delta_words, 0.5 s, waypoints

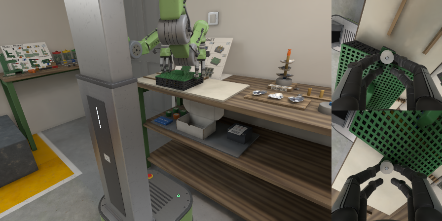R 187 292 1183, 0 100 0, 8 0 100, 25, tips 18 -20 148, 18 21 147, -18 17 147, -18 -16 147. L -9 291 1358, 1 100 0, 33 0 94, 26, tips 18 21 148, 18 -20 148, -18 -15 147, -18 16 147. Base. Camera 1180, -2 40 92, 100 6 0

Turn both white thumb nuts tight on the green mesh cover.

R right 0 cw 2 close 17t500512495i500486494m500484494r500514494 L right 0 close 19t500469483i500544474m500537477r500461476 B500500500
